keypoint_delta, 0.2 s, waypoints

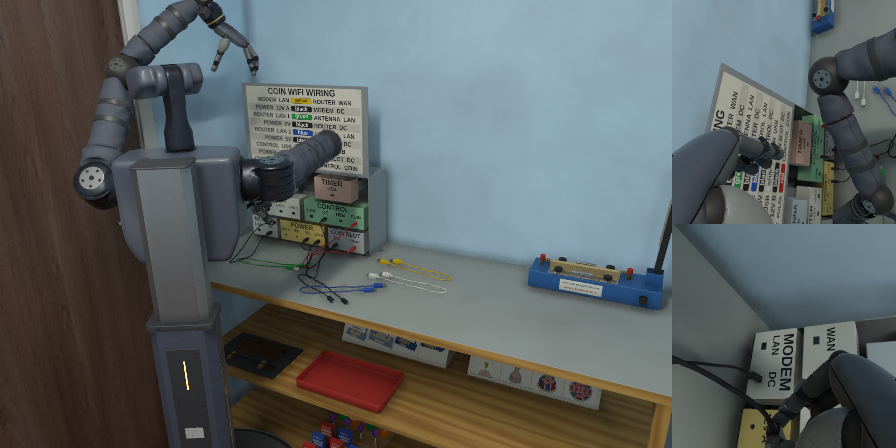R -269 708 1956, 45 81 37, -57 -6 82, 0, tips 14 37 124, 17 57 126, 7 45 63, -10 43 56, -22 42 51. L -313 149 1768, -17 97 15, -98 -15 -15, 96, tips 15 12 123, 21 -106 124, 4 -106 125, -13 -107 122, -28 -104 102. Base. Camera 1599, -1 35 94, 100 3 0

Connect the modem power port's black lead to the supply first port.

R517564512491484543482485535t505526488i505473486r500500500l500500500 L500500501501500499501500498t500500500i500500500m500500500 B500500500
